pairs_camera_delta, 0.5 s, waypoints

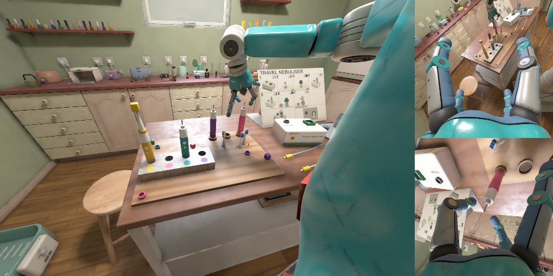R 148 -147 551, 35 59 73, -65 -41 64, 40, tips 0 -27 123, 96 0 108, 0 27 123, -95 0 110. L -356 -54 -45, 49 -9 87, 86 -15 -50, 126, tips 0 73 123, 73 0 123, 0 -73 123, -73 0 123. Base. Head -49 33. Camera 350, 0 -84 -55

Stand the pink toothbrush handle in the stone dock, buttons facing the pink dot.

R: position x=+0 y=+32 z=+21 rotation rx=-0.5 ry=-0.5 rz=+0.3 grip=+1 thumb thumb_x=+0 thumb_y=+0 thumb_z=+0 index index_x=+0 index_y=+0 index_z=+0 middle middle_x=+0 middle_y=+0 middle_z=+0 ring ring_x=-2 ring_y=+0 ring_z=-2 | L: position x=+0 y=+0 z=+0 | base forward=+0 left=+0 turn_left=+0.0 | head pan=+0.2 tilt=-0.1
